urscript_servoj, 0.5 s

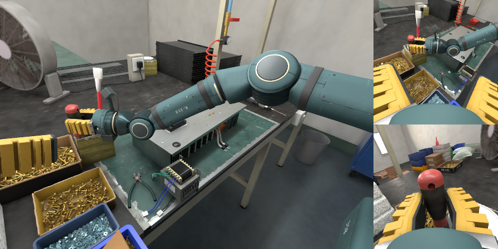R joints -4 84 22 56 134 29 -5, 807 165 168, 76 65 -6, 65 -76 -2, 29. L joints 37 22 8 109 68 55 45, 559 299 309, 59 -73 -34, -78 -63 -2, 87. Torso joints 115. Camera 271 278 467, 58 -62 -53, -69 -72 7
servoj([-0.0693, 1.4739, 0.3917, 0.9754, 2.3316, 0.5136, -0.0824]) # right
rq_move(170) # right
servoj([0.6525, 0.3766, 0.1348, 1.9099, 1.1820, 0.9649, 0.7778]) # left
rq_move(1) # left
set_torso([0.115])

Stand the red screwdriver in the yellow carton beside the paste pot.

servoj([-0.0684, 1.4901, 0.3911, 0.9609, 2.3212, 0.5165, -0.0765]) # right
rq_move(240) # right
servoj([0.6521, 0.3781, 0.1347, 1.9082, 1.1816, 0.9647, 0.7788]) # left
